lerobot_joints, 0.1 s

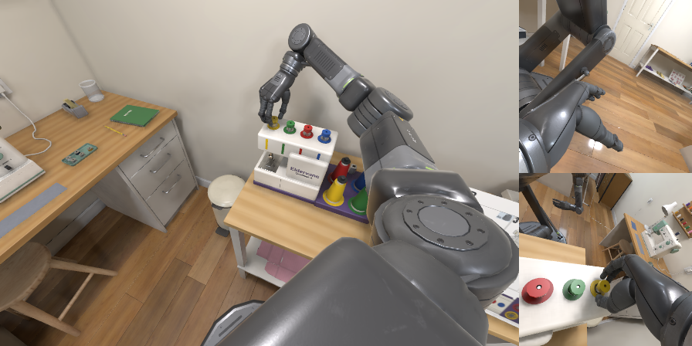R joints 73 56 -51 55 105 -105 -88, 481 -437 1025, 0 0 -100, -1 100 0, 32, tips 15 23 124, 24 71 126, 6 70 125, -10 40 66, -22 39 59. L joints -2 18 -26 31 41 -94 -107, -82 334 540, -77 44 -47, 51 86 -3, 96, tips 15 12 123, 21 -106 124, 4 -106 125, -13 -107 122, -28 -104 102. Torso joints 331. Base. Head -37 49. Camera 60 -49 1419, 51 -40 -76, -61 -80 1
{"right_j1.pos": 72.7, "right_j2.pos": 55.6, "right_j3.pos": -51.0, "right_j4.pos": 54.6, "right_j5.pos": 105.4, "right_j6.pos": -105.0, "right_j7.pos": -88.4, "right_grip.pos": 34, "right_thumb_x.pos": 15.0, "right_thumb_y.pos": 23.0, "right_thumb_z.pos": 124.1, "right_index_x.pos": 23.6, "right_index_y.pos": 70.6, "right_index_z.pos": 125.6, "right_middle_x.pos": 6.3, "right_middle_y.pos": 69.9, "right_middle_z.pos": 125.0, "right_ring_x.pos": -9.5, "right_ring_y.pos": 40.0, "right_ring_z.pos": 66.1, "right_little_x.pos": -21.6, "right_little_y.pos": 39.4, "right_little_z.pos": 59.3, "left_j1.pos": -2.1, "left_j2.pos": 17.6, "left_j3.pos": -26.4, "left_j4.pos": 31.3, "left_j5.pos": 40.9, "left_j6.pos": -93.8, "left_j7.pos": -106.7, "left_grip.pos": 100, "left_thumb_x.pos": 15.0, "left_thumb_y.pos": 12.0, "left_thumb_z.pos": 123.1, "left_index_x.pos": 21.1, "left_index_y.pos": -105.7, "left_index_z.pos": 124.2, "left_middle_x.pos": 4.0, "left_middle_y.pos": -106.2, "left_middle_z.pos": 125.3, "left_ring_x.pos": -12.6, "left_ring_y.pos": -106.9, "left_ring_z.pos": 121.5, "left_little_x.pos": -28.2, "left_little_y.pos": -104.4, "left_little_z.pos": 102.2, "t1.pos": 330.6, "forward.pos": 0.0, "left.pos": 0.0, "turn_left.pos": 0.0, "pan.pos": -37.2, "tilt.pos": 48.7}

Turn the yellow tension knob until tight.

{"right_j1.pos": 72.8, "right_j2.pos": 55.5, "right_j3.pos": -51.0, "right_j4.pos": 54.5, "right_j5.pos": 105.4, "right_j6.pos": -105.0, "right_j7.pos": -88.4, "right_grip.pos": 27, "right_thumb_x.pos": 15.0, "right_thumb_y.pos": 27.0, "right_thumb_z.pos": 124.1, "right_index_x.pos": 23.6, "right_index_y.pos": 64.6, "right_index_z.pos": 125.6, "right_middle_x.pos": 6.3, "right_middle_y.pos": 65.9, "right_middle_z.pos": 124.9, "right_ring_x.pos": -9.5, "right_ring_y.pos": 39.9, "right_ring_z.pos": 66.1, "right_little_x.pos": -21.5, "right_little_y.pos": 39.4, "right_little_z.pos": 59.4, "left_j1.pos": -2.1, "left_j2.pos": 17.6, "left_j3.pos": -26.4, "left_j4.pos": 31.3, "left_j5.pos": 40.9, "left_j6.pos": -93.8, "left_j7.pos": -106.7, "left_grip.pos": 100, "left_thumb_x.pos": 15.0, "left_thumb_y.pos": 12.0, "left_thumb_z.pos": 123.1, "left_index_x.pos": 21.1, "left_index_y.pos": -105.7, "left_index_z.pos": 124.2, "left_middle_x.pos": 4.0, "left_middle_y.pos": -106.2, "left_middle_z.pos": 125.3, "left_ring_x.pos": -12.6, "left_ring_y.pos": -106.9, "left_ring_z.pos": 121.5, "left_little_x.pos": -28.2, "left_little_y.pos": -104.4, "left_little_z.pos": 102.2, "t1.pos": 330.6, "forward.pos": 0.2, "left.pos": -0.1, "turn_left.pos": 0.0, "pan.pos": -37.3, "tilt.pos": 48.7}
